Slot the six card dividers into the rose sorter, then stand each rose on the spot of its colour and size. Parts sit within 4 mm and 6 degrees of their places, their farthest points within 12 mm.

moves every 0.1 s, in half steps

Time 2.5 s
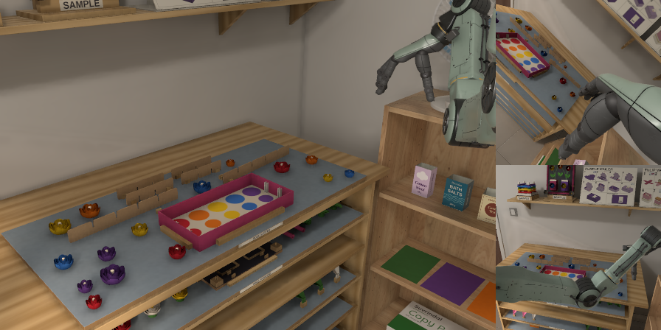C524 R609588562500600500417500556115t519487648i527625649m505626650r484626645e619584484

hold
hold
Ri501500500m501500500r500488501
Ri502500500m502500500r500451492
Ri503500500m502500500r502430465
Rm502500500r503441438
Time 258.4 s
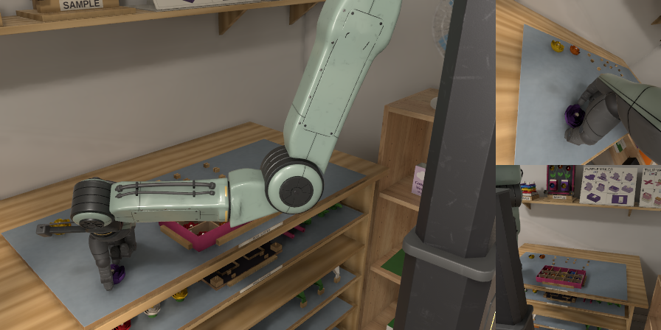C524 R428656454500600500493500600041t520515649i520597650m508553590r487549580e520591432

hold
hold
Rt500503500i500497500
Rt500505500i500495500
Ri500495500
Rt500504500i500495500
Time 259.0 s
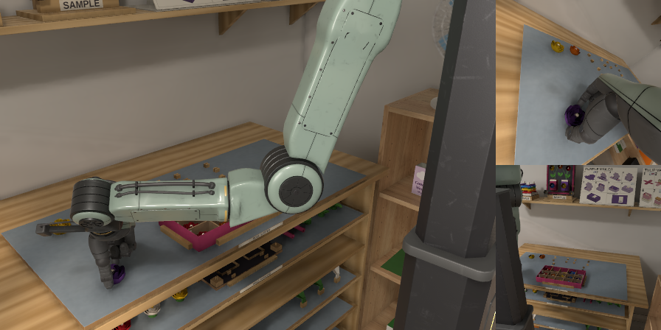C524 R428656454500600500493500600034t520519649i520592650m508553590r487549580e520591432

Rt500504500i500496500
Rt500499500i500500501
Rt500503500i500497500m500500499r500500499
Rt500504499i500495499m500500496r500500496
R500490500t500506499i500494499
R502472501t500506499m500500496r500500496
R507454508m500500496r500500497
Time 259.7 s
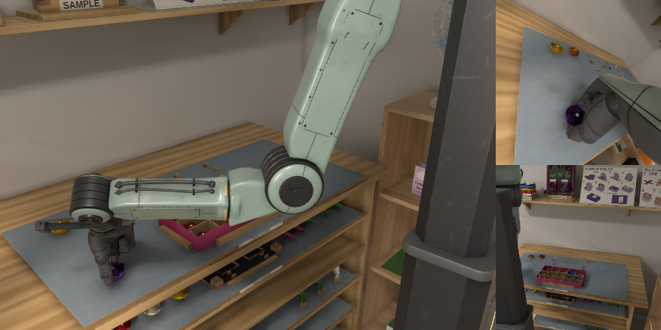C524 R428653454500600500493500600031t519521649i519590650m508553585r487549576e520592432

R514440518i501495500m500500496r500500497
R528446539m500500496r500501497
R547470563
R560488580
R563496586
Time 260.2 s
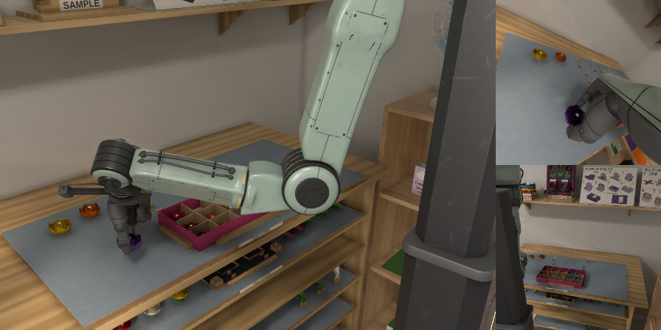C524 R437642467500600500493500600030t519522648i520589650m508553580r487550572e530594435

R563500586
R562502584
R562502584
R562500584t501505500i500495499r500501499
R564500584
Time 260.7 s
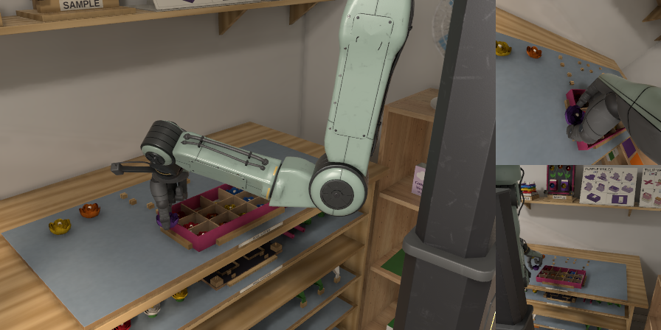C524 R454642491500600499493501600029t519523648i520588650m508553580r487550572e543596437

R564502584
R561500584
R561500584501502498500
R561500584
R561502584t500506499
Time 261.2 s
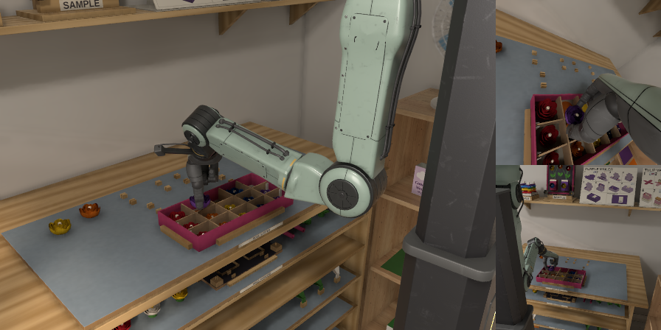C524 R472642514500600499493501600028t520523649i520587650m508553580r487551571e548596435

R561502584
R563500586
R562500587
R560500586
R558500582
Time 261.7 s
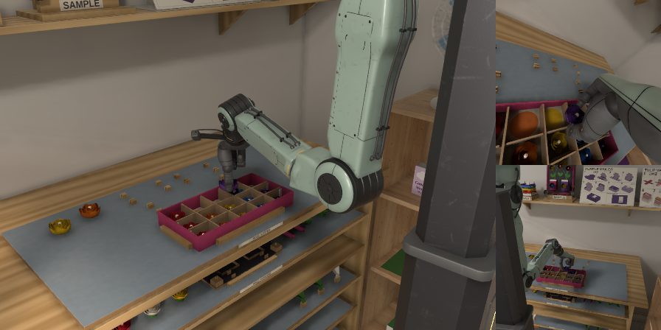C524 R489642537500600499493501600026t520525648i520587650m508553580r487551571e546596439

R557500581t500504500i501495500
R551504572
R542510560
R530518540t500505499i500494499
R516524522
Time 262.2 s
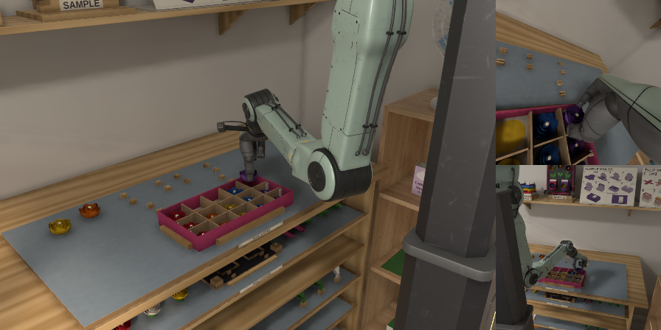C524 R502644555500600499493501600026t520525649i520586650m508553580r487551571e544595447

R506522509
hold
R500502500
hold
hold
Rt499495500i500503500
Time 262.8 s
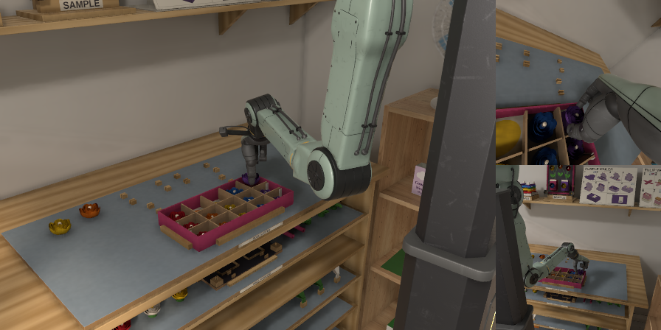C524 R503647556500600500493500600025t519525648i520586650m508553580r487551571e544595447

Rt498495501
Rt498493500
Rt498493500i501503500
Rt499493500i501503500
Rt499495500i501503500
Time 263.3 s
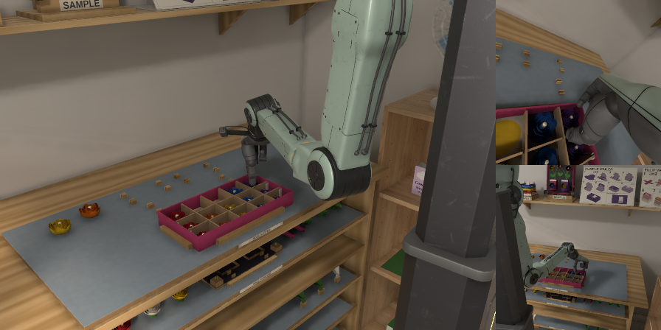C524 R503647556500600500493500600037t517516649i520590650m508553580r487551571e544595447

Rt499496500i501503500
Rt499497500i501503500
Rt499497500i501503500
Ri501503500
Rt500498500i501503500
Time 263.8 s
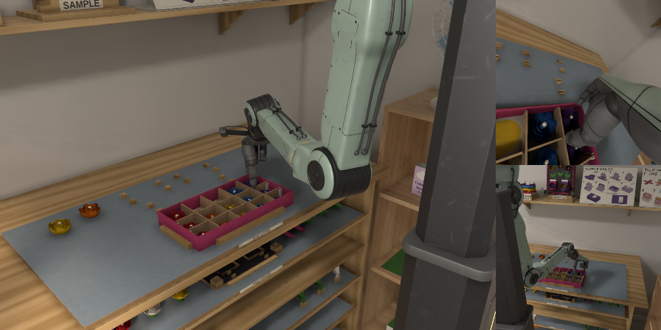C524 R503647556500600500493500600044t516510649i522595650m508553580r487551571e544595447

Rt500498500i501503500
R501498498t503502500i497499500m500500509r500498509
R509486492500504500500t503505500i497496500
R519474482500512500500
R531482469500522500500t501505500i499495500
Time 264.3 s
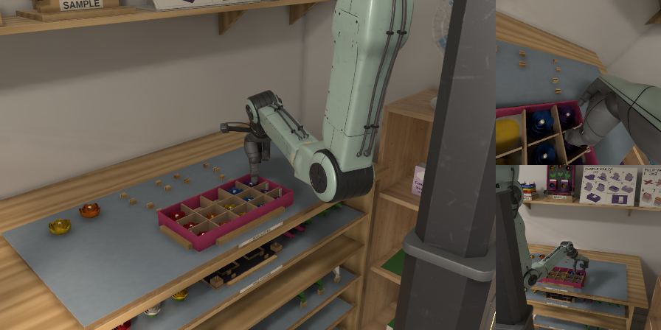C524 R506644553500600500500500600040t519514649i519593650m508552589r487549580e544595445

R540494460500528500500t501505500i500495500m500500501
R544502455500532500500i500495500
R544506455500534500500t500504500i500495500
R543510457498532499500t500504500i500495500
R540510460498530499500t500504500i500495500
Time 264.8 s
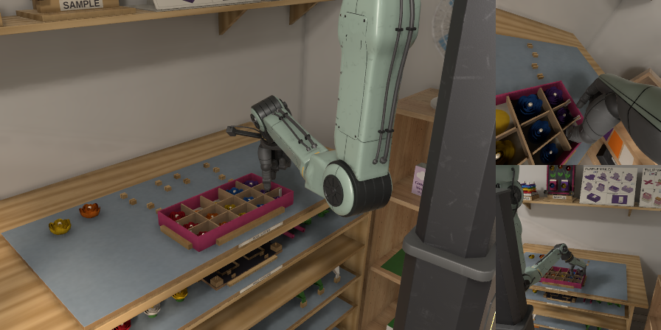C524 R518645541500600500530500595030t519520649i520586650m508552589r487549580e549596434

R535508467498526499500t500505500i500495500
R527504475500520500500t500505500i500495500
R514502485t500505500i500495500
Rt500505500i500495500
Rt500505500i500495500
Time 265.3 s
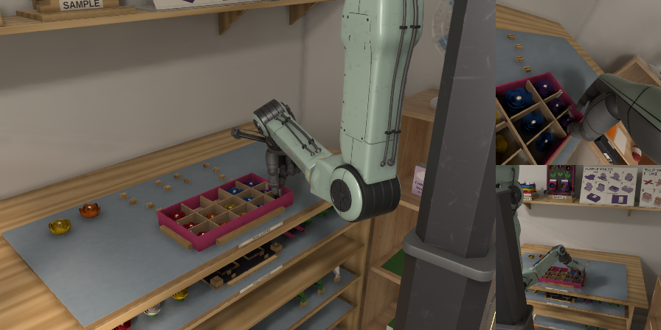C524 R522646537499600500541500591019t519527649i520579650m508552589r487549580e552596430

Rt500505500i501495500
Rt500505500i501495500
Rt500505500i501495500
Rt500505500i500495500
Rt500505500i500495500
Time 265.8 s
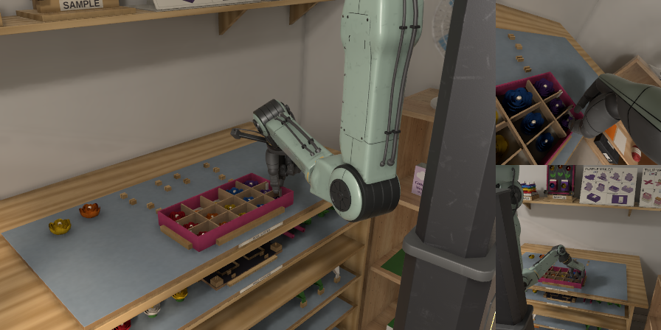C524 R522646537500600500541500591008t520535649i521571650m508552590r487549580e552596430

Rt500506500i500496500
Rt500506500
Rt500506500
Rt500501500i500499500
Rt500505498i501495498m500500499r500500499
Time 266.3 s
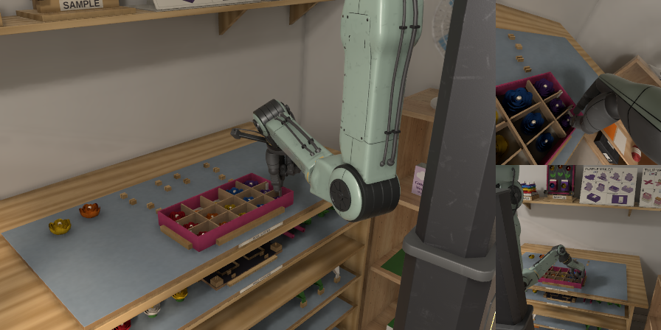C524 R522646537500600500541500591000t520542649i522567650m508552590r487549580e551596430

Rt500503500i500500499m500500501r500499500
Ri500501500m500500501
R500510500m500500501
R500524500i500501501
R501528498m500500499r500501500
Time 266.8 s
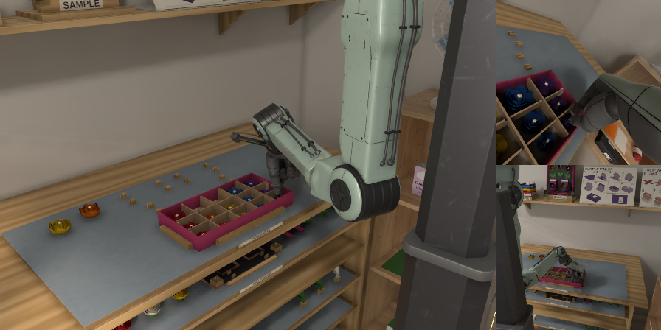C524 R522649537500600500541500591000t520545649i522568650m508552590r487548580e552596430

R500524500
R500520500500502500500
R500516500
R499510502
R497506500
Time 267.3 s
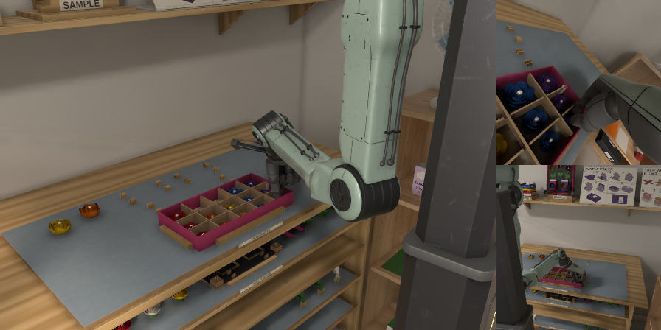C524 R522653537500600500541500591000t519545649i522568650m508552589r487549580e551596430

R496506502
R495506504t500499500
hold
R496504502t502499500
R497500500
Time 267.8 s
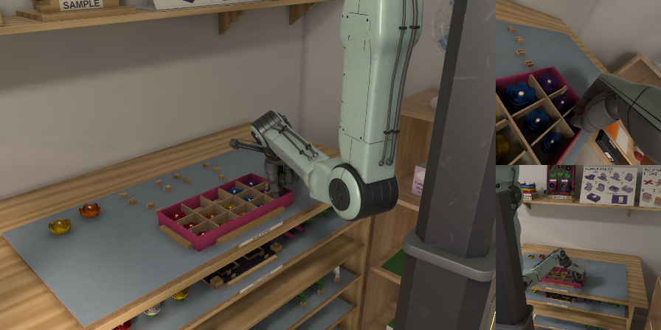C524 R521653537500600500541500591000t519545649i522568650m508552589r487549580e551596431

R498494499
R498480499i499501500
R499466502
R507454498t500501500
R520448490i500499500
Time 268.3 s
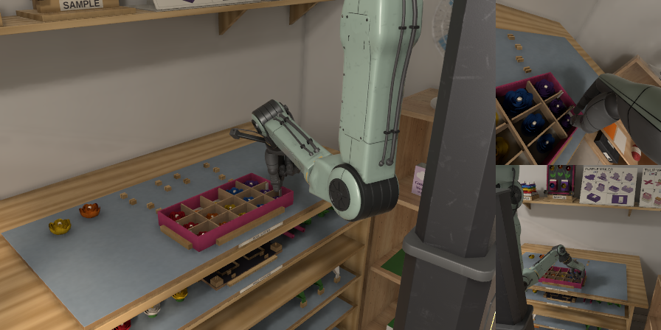C524 R522645537500600500541500591000t520544649i522569650m508552589r487549580e551596430

R530460487i500499500
R532484487
R523498490
hold
hold
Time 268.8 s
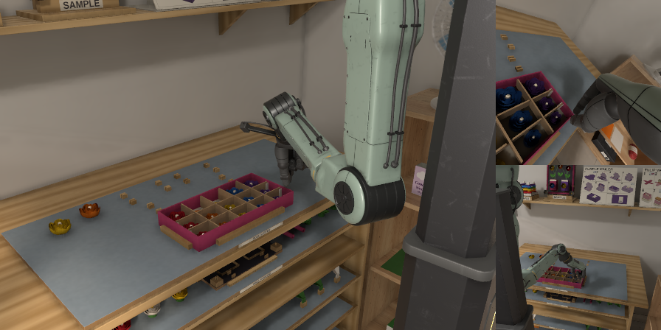C524 R528641534499600500541500591000t520545649i522568650m508552589r487549580e553595426

R496502499
R478504499498494499500t500496500i500504500
R458508499498488499500t499495500i499505500
R438512498500484500500t500495500
R426514499502482501500
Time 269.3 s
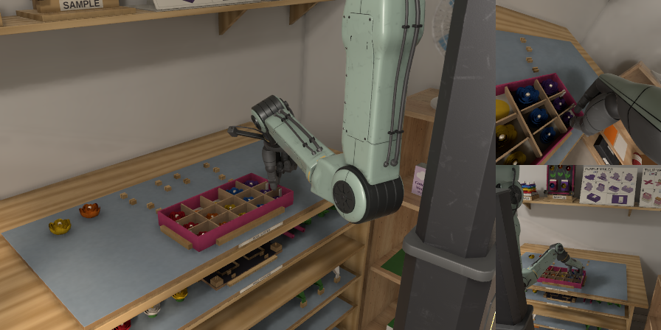C524 R517643534500600500533500595003t519540649i521572650m508552589r487549580e552596428

R426514499500482500500t500499500i500501500
R433514499500482500500
R446510499499486502500
R461506498499490502500
R478504499
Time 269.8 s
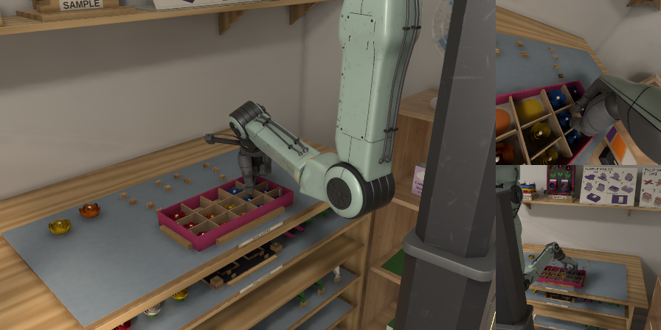C524 R502646534501600499520500598004t519539649i521572650m508552589r487549580e550596433

R493500500502498501500
R500500500
hold
R500502500
R500510500
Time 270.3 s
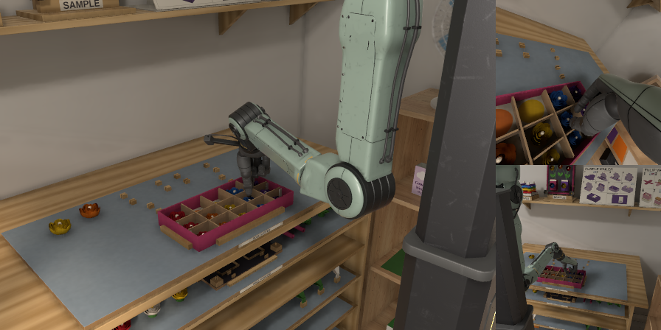C524 R502646534500600500520500598004t519539649i521572650m508552589r487549580e550596433

R500520500
R500524500499500502500
R500520500
R500518500
R501516498
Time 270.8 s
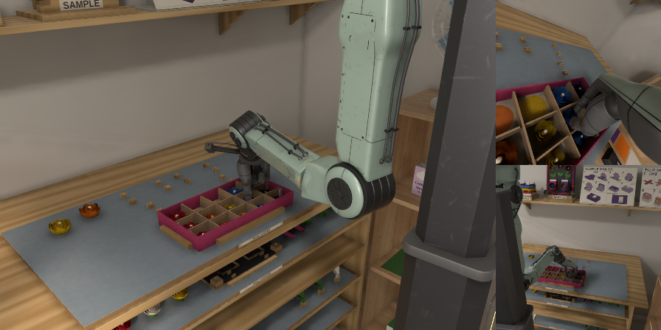C524 R502652534500600500520500598004t519539649i521572650m508552589r487549580e550596433

R500510500
R499506502
hold
R500504500
R500498500i500501500
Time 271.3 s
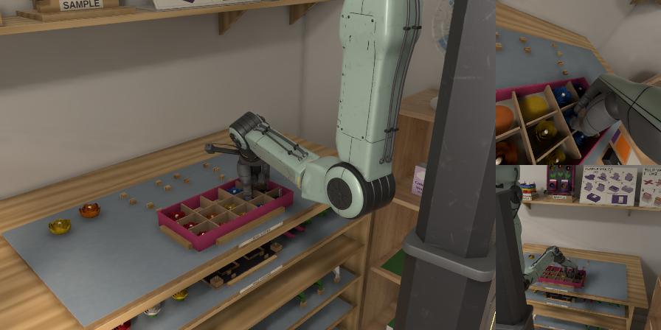C524 R502652534500600500520500598004t519539649i521572650m508552589r487549580e550596433

R498488499
R498474499
R503460500
R514452498
R525452497
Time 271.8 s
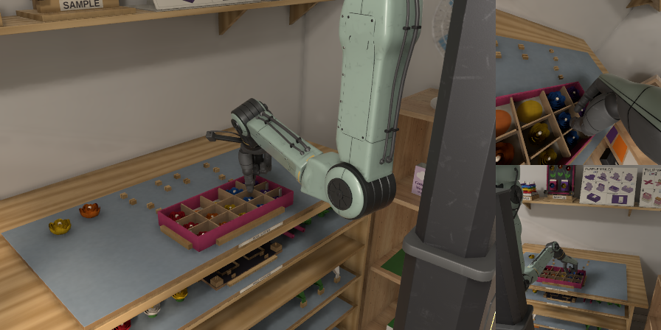C524 R504643533500600500519500598004t519539649i521573650m508552589r487549580e551596433

R532470494
R530490493
R518498496
hold
hold
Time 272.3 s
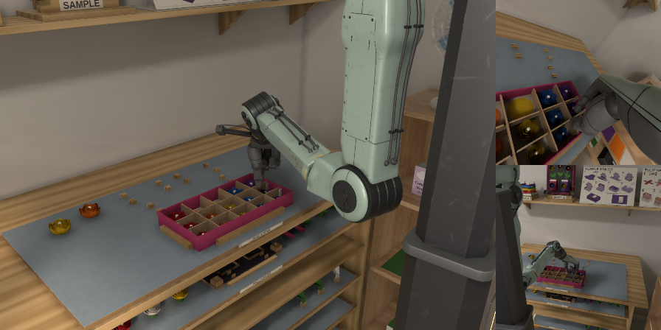C524 R509640532500600500520500598004t519539649i521573650m508552589r487549580e552596430

hold
R478502496500494500500t500497500i499503500
R454502491500486500500t500493500i499507500
R432502486501482498500t500490500i498510500
R418504483500478500500t501489500i499511500
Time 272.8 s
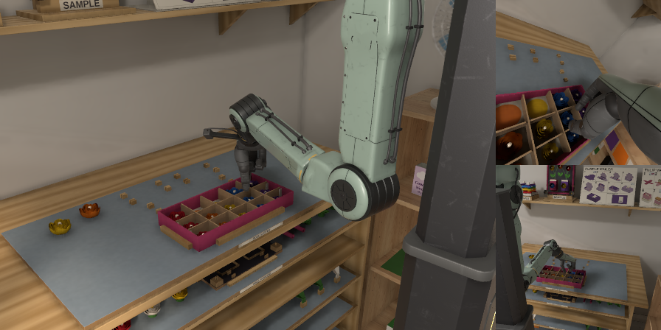C524 R498641530501600500509500600016t519531649i520581650m508552589r487549580e552596432

R407504480499474502500t500489500i499511500
R403504479499472502500t500489500i499511500
R400504479500472500500t500489500i500511500
R400504479499472502500
R399502481499470502500i500504500
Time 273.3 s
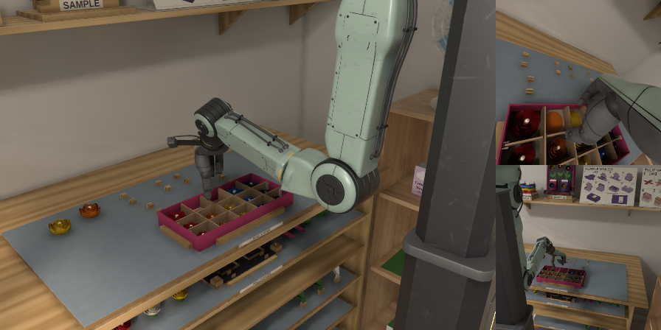C524 R471642524501600500483500598039t519516649i520596650m508552589r487549580e545596439

R399504481499470502500t500498500
R399504478499472502500
R399504478500472503500
R400502479500472503500
R400502479499472502500
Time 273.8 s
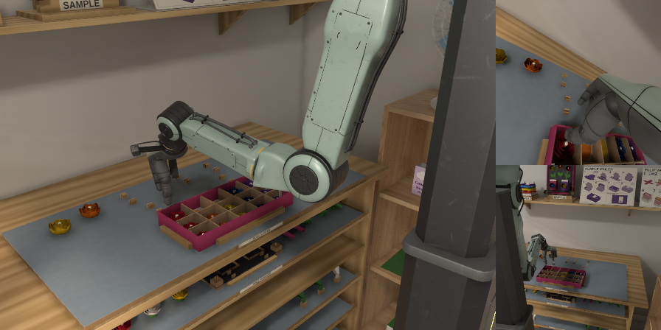C524 R443643519501600500457500590040t519515649i519597650m508552589r487549580e533594446

R400502479499472502500
R399504481499472502500
R399504481499470502500
R400504479500470503500
R399502478500472503500
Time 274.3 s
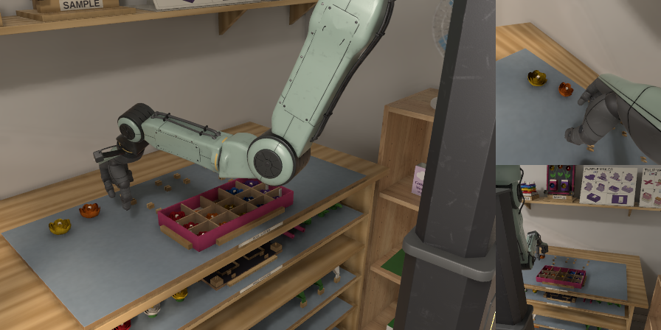C524 R415644513501600500434500575040t519515649i519597650m508552589r487549580e516589453

R400502479499472502500
R402502481499472502500
R405504483500474503500
R415504486500476503500
R431504488499480502500
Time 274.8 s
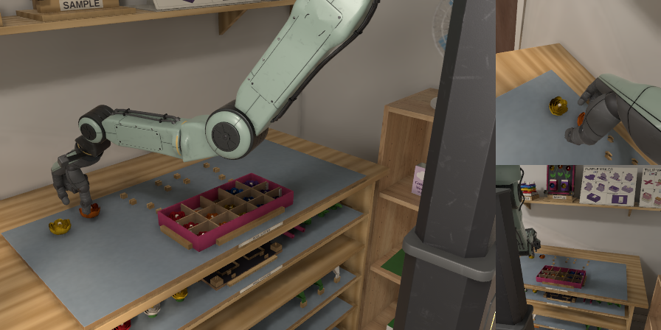C524 R389645508501600500418501557040t519515649i519597650m508552589r487549580e496578459

R447508490499486502500
R465512493500492503500
R482508497500496503500
hold
hold
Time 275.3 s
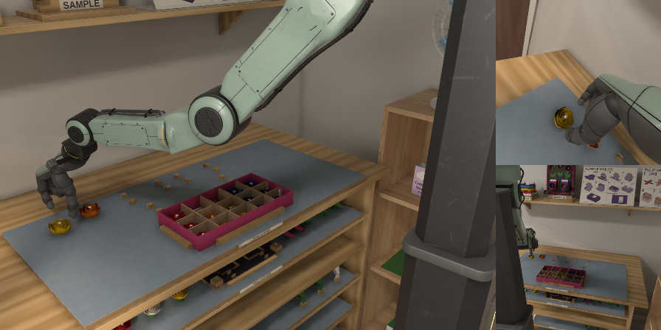C524 R383647506500600500414500552040t519515649i519597650m508552589r487549580e488571461

hold
hold
hold
R496514495
R494526488
R492532487
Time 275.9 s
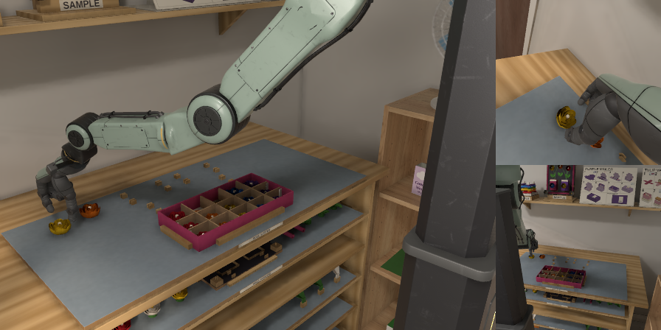C524 R382650505500600500414500552040t519515649i519597650m508552589r487549580e487571461

R494532488
R498528493
R500520497
R501510498
hold
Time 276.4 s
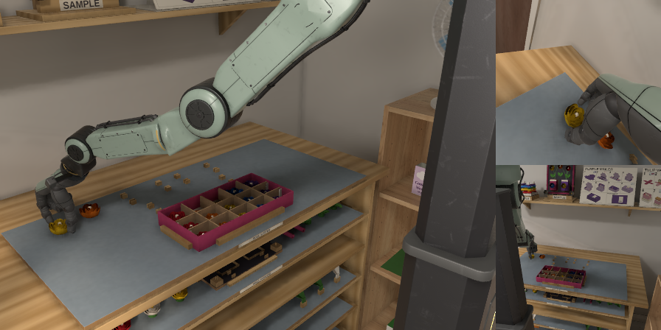C524 R381656503500600500414500552040t519515649i519597650m508552589r487549580e484568461

hold
R500500497
hold
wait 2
R500498500t500504500i500497500
Rt500505500i500495500
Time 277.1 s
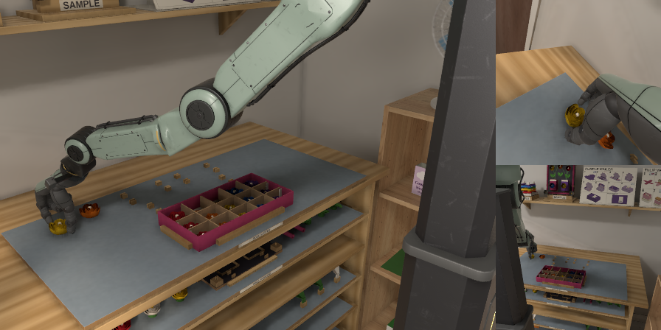C524 R381656503500600500414500552040t519516649i519596650m508552589r487549580e484568461

Rt500505500i500495500
Rt500504500i500495500
Rt500504500i500494500
Rt500499500i500499500
Rt501504499i501496499m500500499r500500498
Ri501495499m500500496r500500496
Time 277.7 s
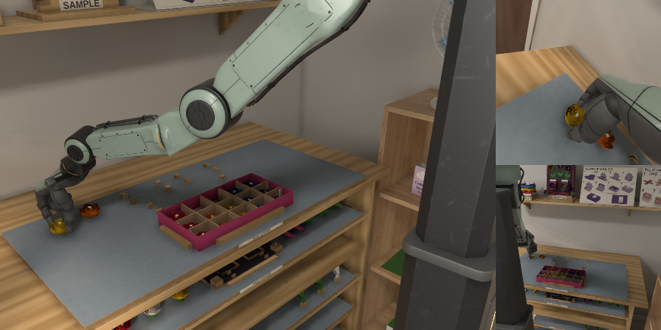C524 R381656503500600500414500552032t520520649i520590650m508552589r487549579e484568461

R500490500t500506499i500495499
R500472500m500500496r500500496
R506456502m500500496r500500497
R518444506m500500496r500500497
R537448511i501495500m500500497r500501497
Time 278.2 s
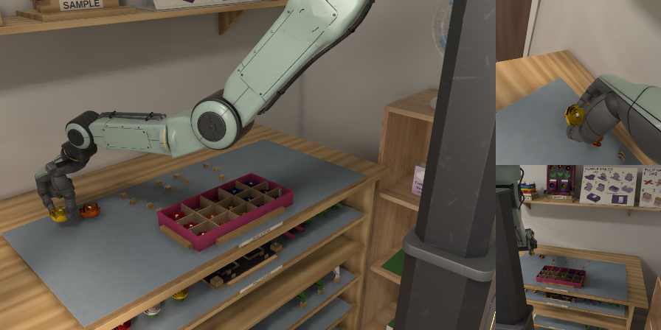C524 R384646504500600500414500552030t519522648i519589650m508552582r487549573e489573460

R561466519
R583484526
R595496530
R600500533t500505500m500501499
R601502532
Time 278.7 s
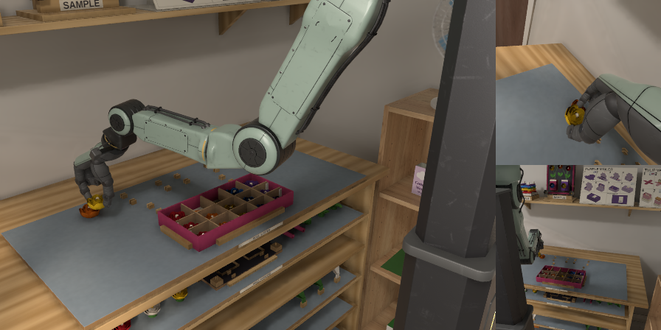C524 R408642511499600500414499552029t519522648i520588650m508553580r487550571e509585457

R603502530
R601502532t501505499i500495499
R601502532
R601502532
R601502532
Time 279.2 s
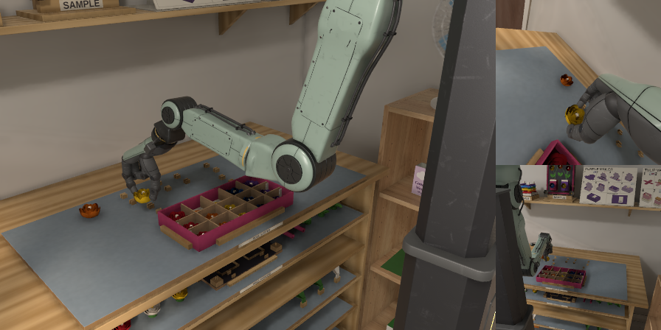C524 R435642519499600500414499552028t520523648i519587650m508553580r487550571e528592452

R601502532
R601502532
R601502532
R600502531
R595502530
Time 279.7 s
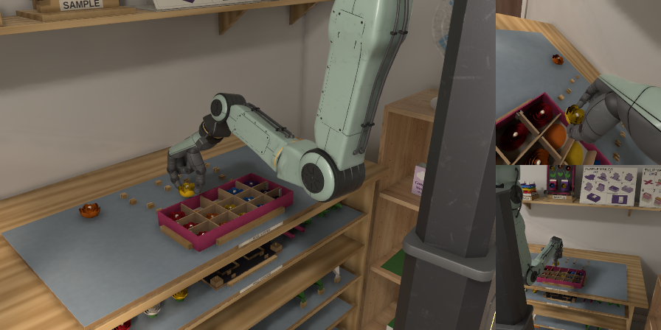C524 R463642527499600500414499552027t520524648i519587649m508553580r487550571e540595447

R589502528
R576508525
R561516519
R537522511
R518524506
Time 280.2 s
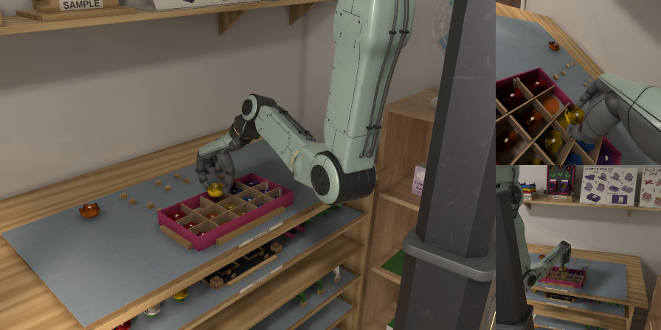C524 R479646532500600500414500552027t520524648i520587649m508553580r487550571e545595444

R506516502
hold
R500502500
hold
Rt498495500i499503500
hold
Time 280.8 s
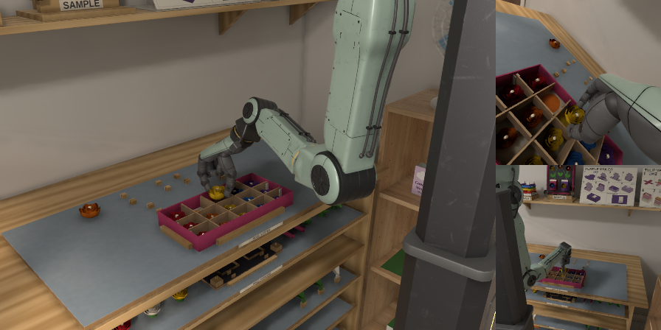C524 R480647533500600500414500552028t520523648i519587649m508553580r487550571e545595444

Rt498494500i500503500
Rt498495500i500503500
Ri501503500
Rt499497501i501503501
Ri501503501
Rt500498500i501503500
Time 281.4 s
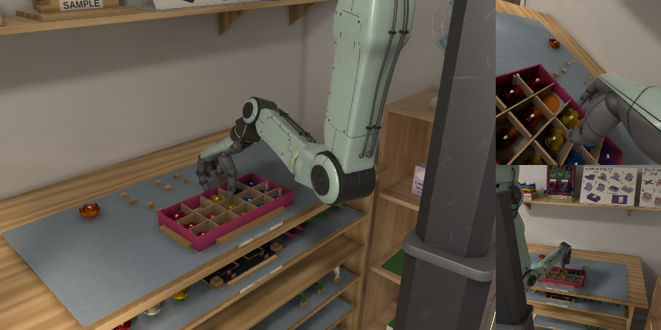C524 R480647533500600500414500552039t517515649i520594650m508553580r487550571e545595444

Rt499496500i501503500
Ri501503500
Ri501503500
Rt500498500i501503500
Rt500498500i501503500
R498496499t504502500i498499500m500499510r500499508
R486484499500498500500t503502500i497499500
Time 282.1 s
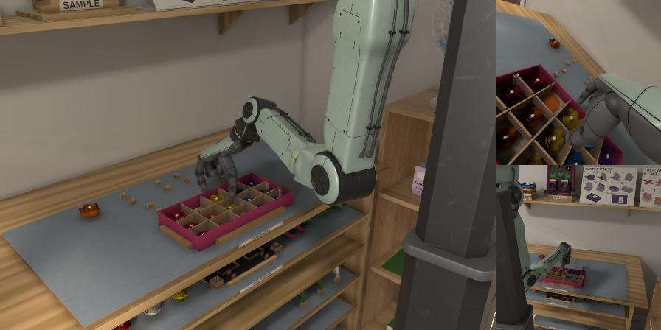C524 R479647533500600500414500552046t517511649i522599650m508553582r487549573e545595444

R467472497t503506500i498495500m500500505r500499504
R440476497500496500500t501502500i500499500m500500502r500500502
R415488496500492500500t500503500i500497500
R401498495500490500500t500501500i500502500
R395502493499490502500
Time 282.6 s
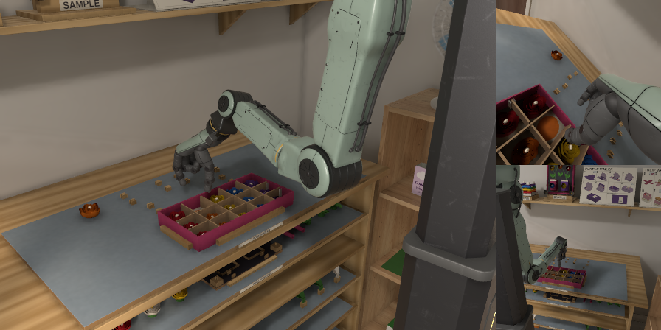C524 R462643532501600500412501547039t519515649i520595650m508552590r487549579e538594451

R393504492499490502500
R393502492502490501500
R392502493500490503500
R392502493500490503500
R392502493499492502500
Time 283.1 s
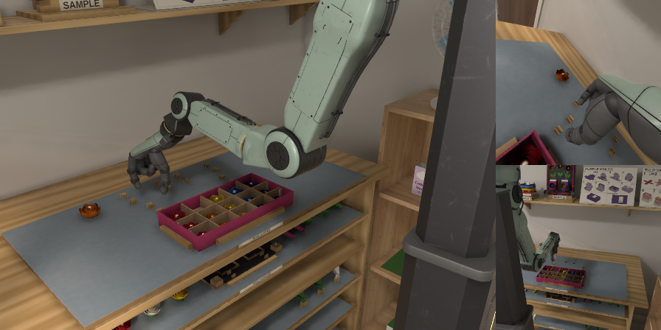C524 R432644530501600500408501538040t519515649i520597650m508552590r487549580e522588462

R394502495500492500500
R395502493502490501500
R398502493500490503500
R409504494500492503500
R422504496500494503500
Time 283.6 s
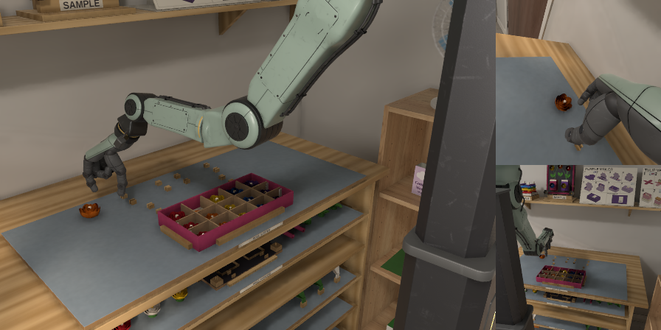C524 R404645528501600499405501530040t519515649i520597650m508552590r487549580e501576472

R442508496500496503500
R461512498500496503500
R483510499
R496502502
hold
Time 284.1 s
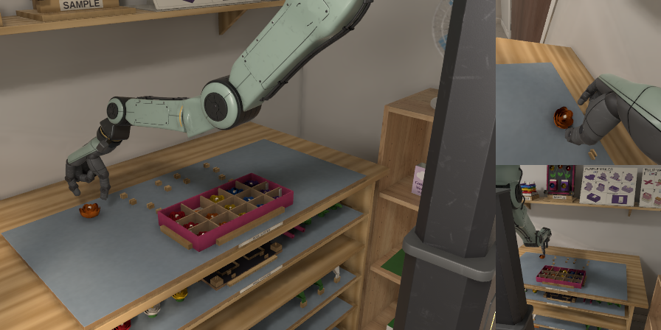C524 R394647527500600499404500527040t519515649i520597650m508552590r487549580e493569475

hold
R498512493
R496526485
R496534482
R497534488
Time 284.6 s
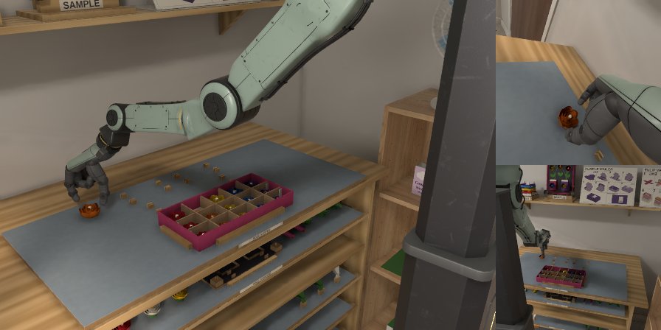C524 R394652525500600499404500527040t519515649i520597650m508552590r487549580e492569475

R498528493
R501520496
R501510498
hold
hold
Rt500502500i500498500
